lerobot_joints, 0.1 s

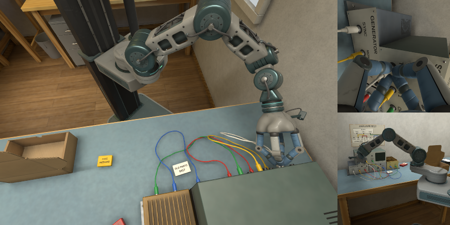R joints 15 -40 49 83 55 10 84, 803 -64 156, 63 -59 -51, -22 -76 61, 6, tips 0 -17 154, 9 0 151, 0 8 151, -15 0 154. Torso joints 577. Base. Camera 606 -381 664, -33 41 -85, 79 61 -1
{"j1.pos": 14.9, "j2.pos": -40.4, "j3.pos": 49.3, "j4.pos": 82.7, "j5.pos": 54.6, "j6.pos": 9.8, "j7.pos": 84.2, "grip.pos": 4, "thumb_x.pos": 0.0, "thumb_y.pos": -16.8, "thumb_z.pos": 154.3, "index_x.pos": 8.7, "index_y.pos": 0.0, "index_z.pos": 151.1, "middle_x.pos": 0.0, "middle_y.pos": 8.4, "middle_z.pos": 151.2, "ring_x.pos": -15.3, "ring_y.pos": 0.0, "ring_z.pos": 154.2, "t1.pos": 576.9, "forward.pos": 0.0, "left.pos": 0.0, "turn_left.pos": 0.0}

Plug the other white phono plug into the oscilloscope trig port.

{"j1.pos": 15.0, "j2.pos": -39.2, "j3.pos": 49.9, "j4.pos": 81.0, "j5.pos": 53.5, "j6.pos": 10.0, "j7.pos": 82.9, "grip.pos": 0, "thumb_x.pos": 0.0, "thumb_y.pos": 5.5, "thumb_z.pos": 140.6, "index_x.pos": -16.8, "index_y.pos": 0.0, "index_z.pos": 131.3, "middle_x.pos": 0.0, "middle_y.pos": -17.1, "middle_z.pos": 131.4, "ring_x.pos": 18.2, "ring_y.pos": 0.0, "ring_z.pos": 129.5, "t1.pos": 576.9, "forward.pos": 0.0, "left.pos": 0.0, "turn_left.pos": 0.0}
